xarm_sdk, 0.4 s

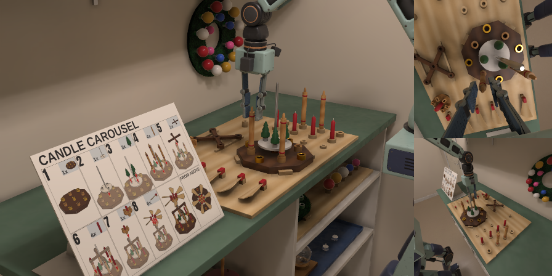R 511 86 165, 1 1 -100, -100 1 -1, 29. Base. Camera -272 1395 649, 55 -76 -35, -81 -59 0
arm.set_servo_cartesian([511.4, 86.4, 164.7, -179.7, 0.5, -90.4])
arm.set_gripper_position(182)
base.move(0.0, 0.0, 0.0)

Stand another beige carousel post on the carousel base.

arm.set_servo_cartesian([512.9, 80.2, 211.7, -179.6, 0.5, -90.4])
arm.set_gripper_position(219)
base.move(-0.1, 0.0, 0.0)
